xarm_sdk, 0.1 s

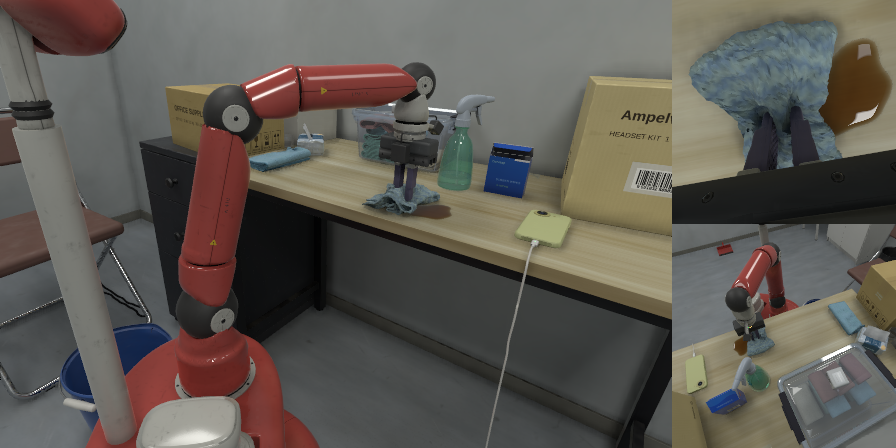R 157 -413 775, 0 1 -100, -71 -71 -1, 14. Camera -624 -144 1062, 90 -14 -41, -15 -99 2
arm.set_servo_cartesian([156.8, -412.9, 774.8, -179.5, 0.2, -44.8])
arm.set_gripper_position(105)

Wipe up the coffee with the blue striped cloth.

arm.set_servo_cartesian([143.7, -425.7, 772.5, -179.7, 0.2, -45.1])
arm.set_gripper_position(55)
